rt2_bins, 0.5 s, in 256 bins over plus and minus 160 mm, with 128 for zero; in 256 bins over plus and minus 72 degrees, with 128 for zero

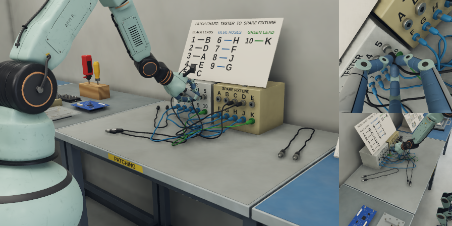R 628 36 115, 80 -15 -58, -60 -20 -77, 6, tips 0 -14 147, 9 3 144, -8 3 144. Base. Camera -370 -846 415, 67 69 -26, 71 -70 -4

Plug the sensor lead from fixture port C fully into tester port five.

0 140 127 129 128 128 128 252 128 128 128 128 128 128 128 128 128 128 128 128
